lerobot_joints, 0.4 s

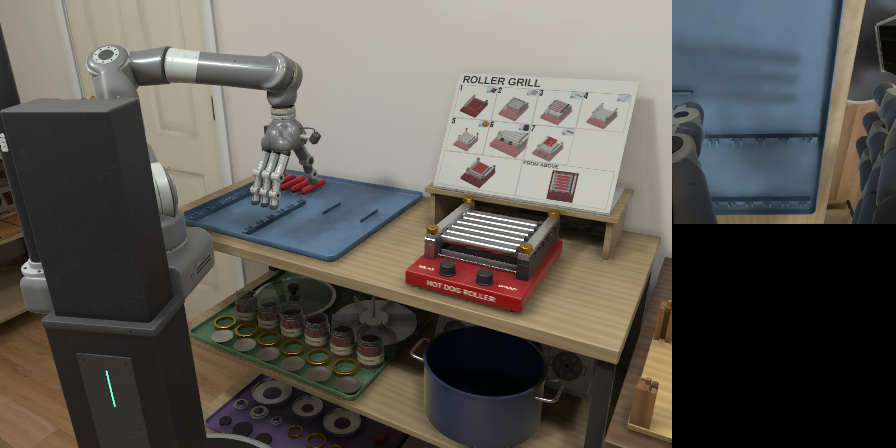R joints -40 60 -105 125 26 101 88, 390 -208 138, 0 -1 -100, -90 44 0, 152, tips 0 -91 176, 30 91 178, 0 90 178, -30 91 178. Torso joints 696. Base. Camera -938 -619 620, 90 20 -39, 20 -98 -5
{"j1.pos": -40.4, "j2.pos": 59.7, "j3.pos": -105.0, "j4.pos": 125.1, "j5.pos": 26.0, "j6.pos": 100.6, "j7.pos": 88.0, "grip.pos": 100, "thumb_x.pos": 0.0, "thumb_y.pos": -91.1, "thumb_z.pos": 176.4, "index_x.pos": 30.3, "index_y.pos": 90.8, "index_z.pos": 178.1, "middle_x.pos": 0.0, "middle_y.pos": 90.1, "middle_z.pos": 178.4, "ring_x.pos": -30.3, "ring_y.pos": 91.4, "ring_z.pos": 177.9, "t1.pos": 695.9, "forward.pos": 0.0, "left.pos": 0.0, "turn_left.pos": 0.0}

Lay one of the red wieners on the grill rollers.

{"j1.pos": -40.4, "j2.pos": 59.7, "j3.pos": -104.2, "j4.pos": 124.4, "j5.pos": 26.4, "j6.pos": 100.3, "j7.pos": 87.4, "grip.pos": 89, "thumb_x.pos": 0.0, "thumb_y.pos": -79.9, "thumb_z.pos": 175.9, "index_x.pos": 30.3, "index_y.pos": 78.4, "index_z.pos": 178.2, "middle_x.pos": 0.0, "middle_y.pos": 78.4, "middle_z.pos": 178.3, "ring_x.pos": -30.3, "ring_y.pos": 78.2, "ring_z.pos": 177.9, "t1.pos": 695.9, "forward.pos": 0.0, "left.pos": 0.0, "turn_left.pos": 0.0}
